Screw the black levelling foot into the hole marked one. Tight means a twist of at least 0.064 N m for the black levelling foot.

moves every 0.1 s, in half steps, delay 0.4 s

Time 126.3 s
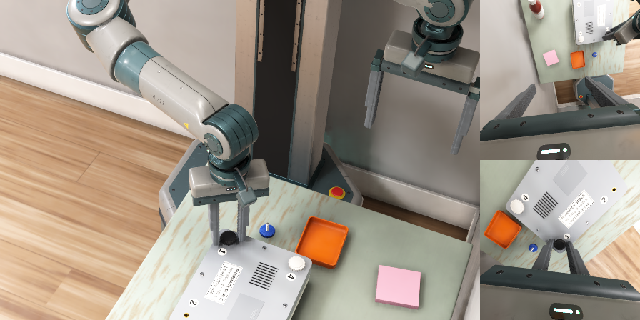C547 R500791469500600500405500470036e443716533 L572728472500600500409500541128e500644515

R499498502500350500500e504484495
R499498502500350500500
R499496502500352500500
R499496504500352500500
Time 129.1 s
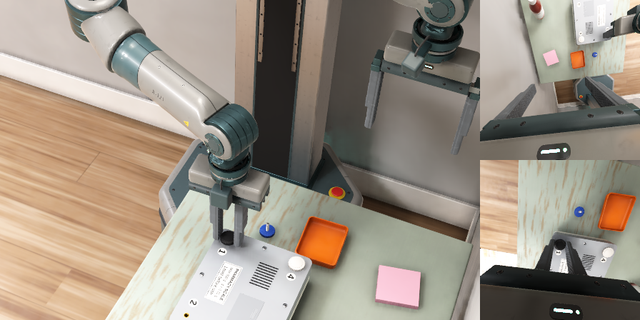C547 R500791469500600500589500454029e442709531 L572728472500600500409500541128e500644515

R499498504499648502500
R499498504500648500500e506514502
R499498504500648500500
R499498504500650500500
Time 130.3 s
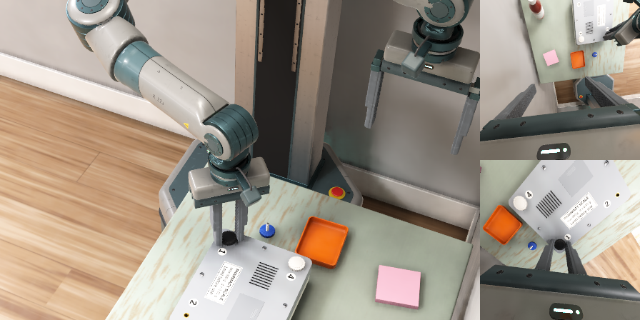C547 R500792469500600500404500472029e443716533 L572728472500600500409500541128e500644515

R499498504500650500500
R499498504500648500500
R499498504500648500500
R499498504500648500500e518524504
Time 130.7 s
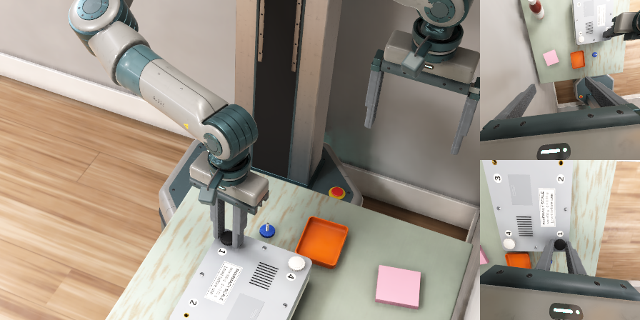C547 R500792469500600500420500561029e444719534 L572728472500600500409500541128e500644515

R499498504500634500500
R499498504500558500500
R499498504500468500510
R499498504500398500507e497478490
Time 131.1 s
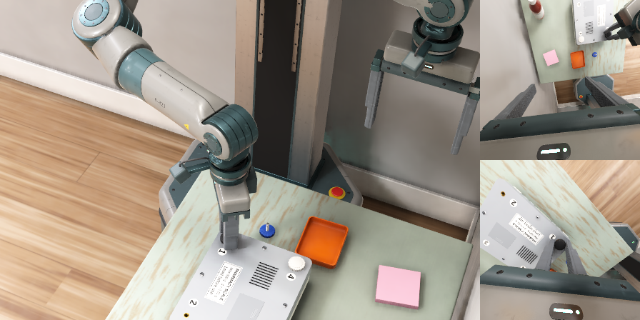C547 R500792469500600500491500600029e445723535 L572728472500600500409500541128e500644515

R499496502500366500500
R499496502500356500500
R499498502500354500500
R499498502500352500500e498472489
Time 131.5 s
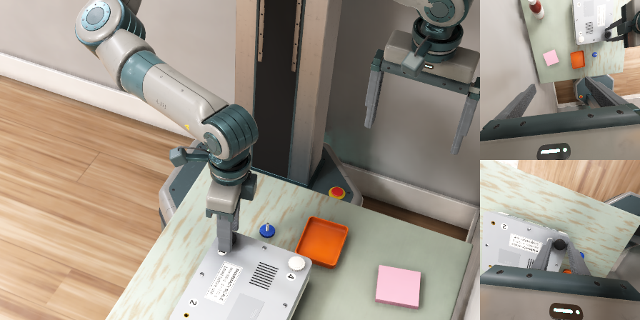C547 R500792470500600500516500599037e446725536 L572728472500600500409500541128e500644515

R499496504500352500500
R499496504500350500500
R499496504500350500500
R501498503502350501500
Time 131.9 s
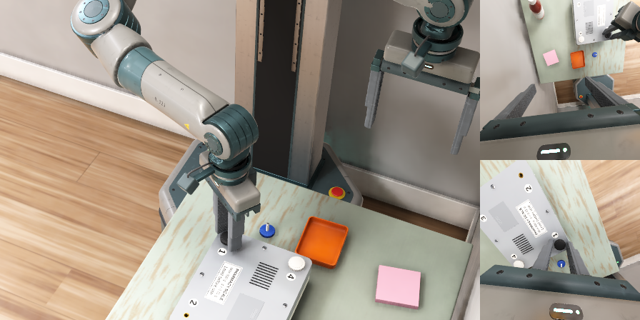C547 R499792469500600500441500581036e444721535 L572728472500600500409500541128e500644515

R499498502502352501500e505478493
R501498503500352500500
R499498502500352500500
R499498504500352500500
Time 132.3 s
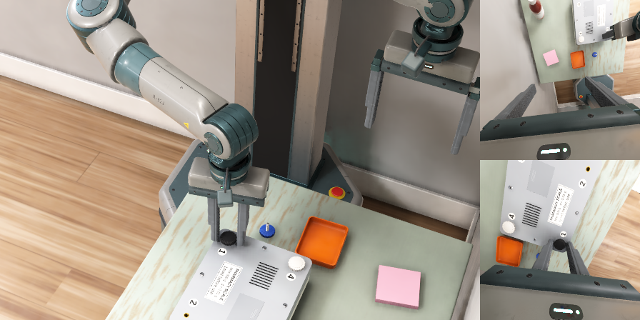C547 R499791470500600500402500521036e443718534 L572728472500600500409500540128e500644515

R499496504500352500500e503482493
R499496502500352500500
R499498502500350500500
R499498504500350500500
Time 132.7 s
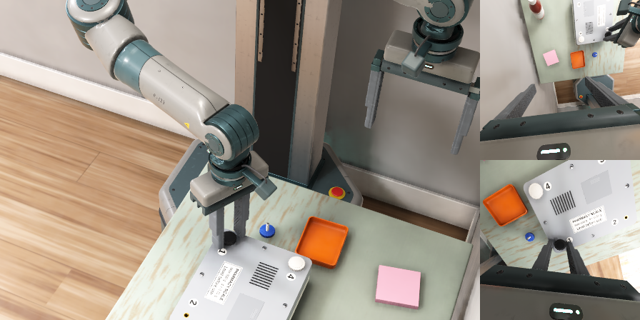C547 R500792470500600500424500434036e443714533 L572728472500600500409500541128e500644515

R499498504500352500500e501486496
R499496504500352500500
R499496502500352500500
R499498502500350500500
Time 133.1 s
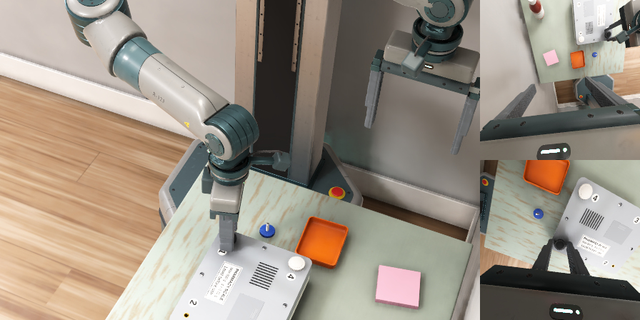C547 R500792469500600500497500400036e443712532 L572728472500600500409500541128e500644515

R499498502500352500500e507486494
R499498502500352500500
R499496502500352500500
R499498504501350498500
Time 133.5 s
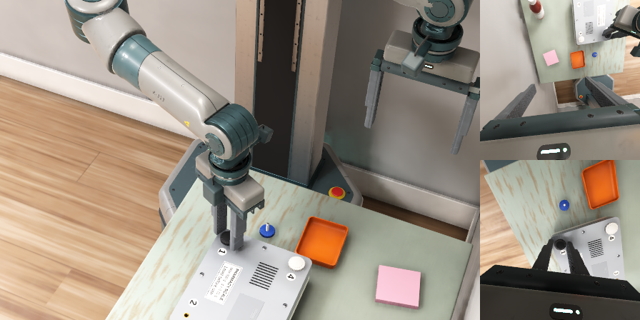C547 R499792470499600500572500430036e443710531 L572728472500600500409500541128e500644515

R500498504501358498500
R499498504500396500500
R499498504500442500500
hold
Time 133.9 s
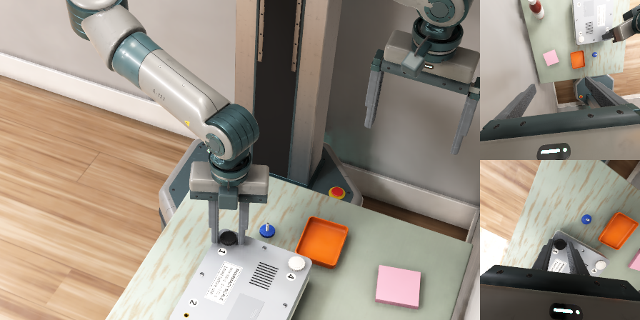C547 R499792469499600500600501495036e443707531 L572728472500600500409500541128e500644515

hold
hold
hold
R499498502500546500490e507498498
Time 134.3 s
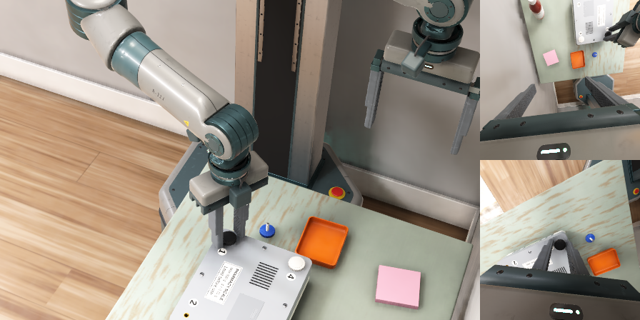C547 R499792470500600500583500557036e442707531 L572728472500600500409500541128e500644515

R499498502500592500500
R499498502500628500500
R499498502500642500500
R499498502500646500496e504510501
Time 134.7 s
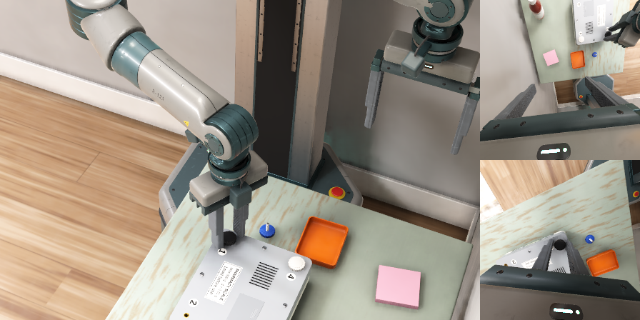C547 R499792470500600500582500557033e442707531 L572728472500600500409500541128e500644515

R499498502499648502500
R499498502499648502500
R499498502499650502500
R499498502499650502500e506510502
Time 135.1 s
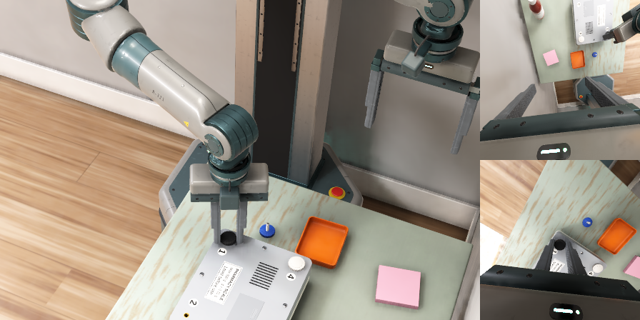C547 R500792470500600500600500504029e443708531 L572728472500600500409500541128e500643515

R499498502499650502500
R499498502499648502500
R499498504500648500500
R499498504498648499500e501512503
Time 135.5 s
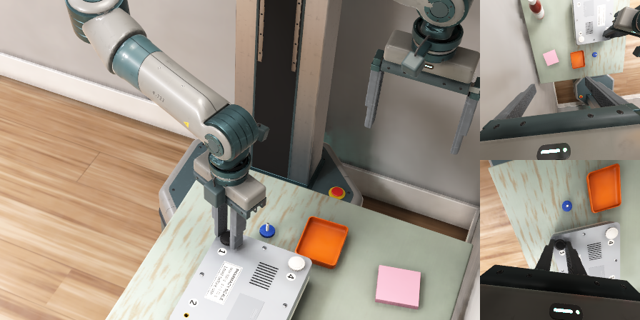C547 R500792470500600500563500422029e443710531 L572728472500600500409500541128e500644515

R499498504498648499500
R499498504500650500500
R499498504500650500500
R499498504500650500500
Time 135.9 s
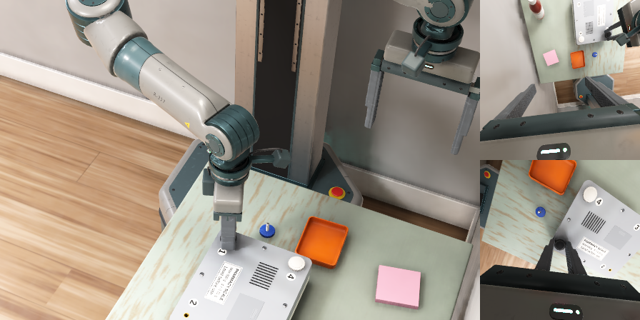C547 R500792469500600500495500400029e443712532 L572728472500600500409500541128e500644515

R499498504500648500500e507516503
R499498504500648500500
R499498504500648500500
R499498504500648500500
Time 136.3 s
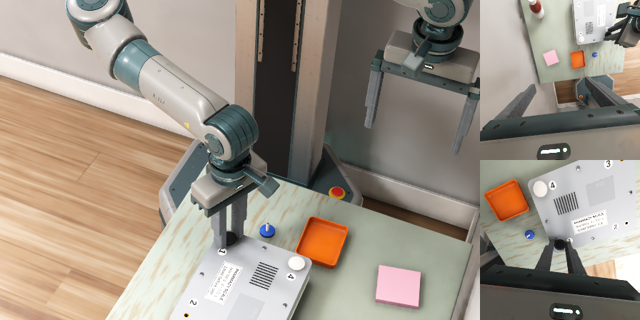C547 R500792469500600500417500444029e443714532 L572728472500600500409500541128e500644515

R499498504500648500500e512518502
R500498504500650500500
R500498504500650500500
R500498504500650500500
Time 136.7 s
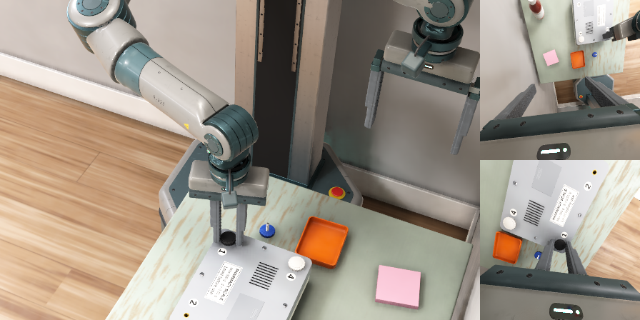C547 R500792469500600500403500523029e443717533 L572728472500600500409500541128e500644515

R500498504500648500500e512522507
R500498504500648500500
R501498503500634500500
R501498503500558500500
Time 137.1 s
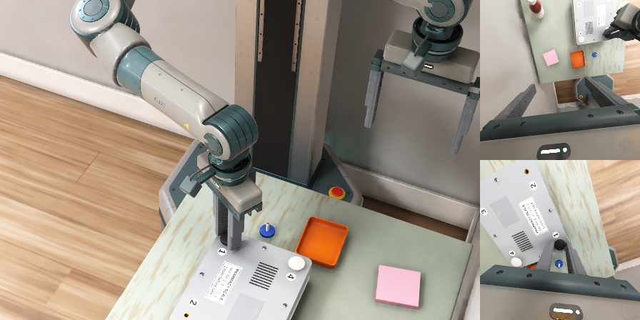C547 R499792469500600500443500582029e444720534 L572728472500600500409500541128e500644515

R501498503500468500510e498492499
R501498503501398498507
R499498502501366498500
R497496503501356498500e490472492
